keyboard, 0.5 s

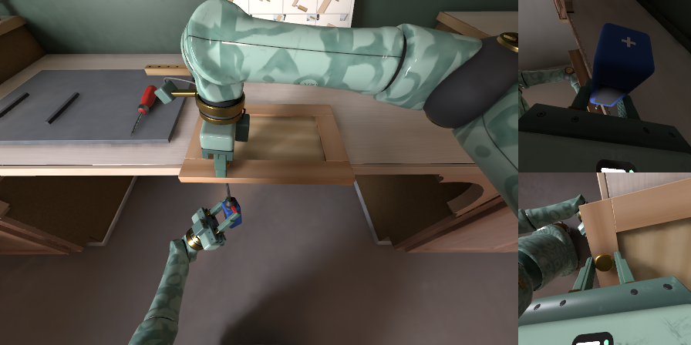R -74 301 251, -13 99 -1, -1 1 100, 36. L -76 490 249, 72 -55 42, -50 0 87, 42. Base. Head 0 53. Camera 1101, 0 80 60, 100 0 0

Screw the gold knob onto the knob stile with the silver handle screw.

R> a1 r3 l6 L> x10
